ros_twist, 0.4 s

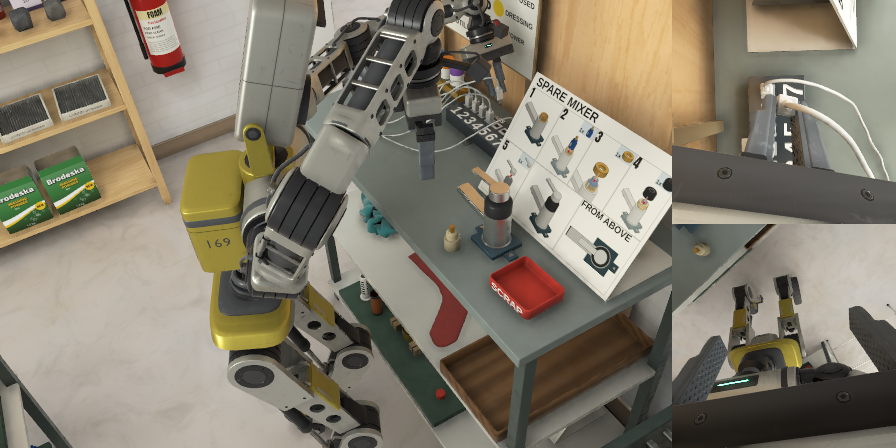R 301 -162 460, 0 0 -100, 0 -100 0, 110. L 555 395 172, 20 -46 -86, -97 -19 -12, 15. Base. Camera 203 -975 1085, -4 73 -68, 99 -5 -12

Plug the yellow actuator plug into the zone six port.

right_twist: {linear: {x: 0.000, y: 0.000, z: 0.000}, angular: {x: 0.00, y: 0.00, z: 0.00}}
right_gripper: {position: 0.110}
left_twist: {linear: {x: 0.050, y: 0.026, z: -0.152}, angular: {x: -0.10, y: 0.23, z: 0.44}}
left_gripper: {position: 0.000}
cmd_vel: {linear: {x: 0.000, y: 0.000}, angular: {z: 0.000}}
